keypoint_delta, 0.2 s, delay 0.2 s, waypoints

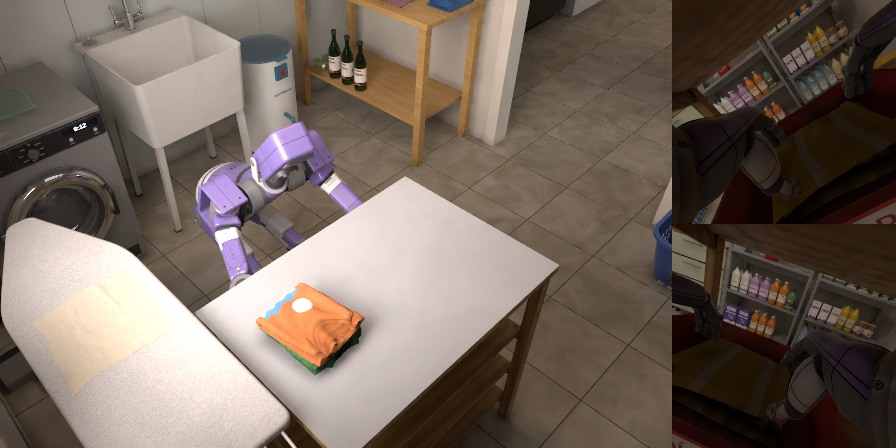R 125 1527 1170, 44 90 -2, 64 -34 -69, 62, tips 15 9 124, 21 85 126, 4 85 125, -13 85 122. L 234 1527 1275, 21 94 -27, -64 34 69, 62, tips 15 -8 124, 21 -85 125, 4 -85 125, -13 -86 122. Base. Camera 2102, -2 67 74, 100 3 0

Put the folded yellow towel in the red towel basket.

R501509504499497482473515510t500510500i500487500m500490500r500490500 L501500500496502504502500498t500500500i500500500m500500500r500500500 B500500500
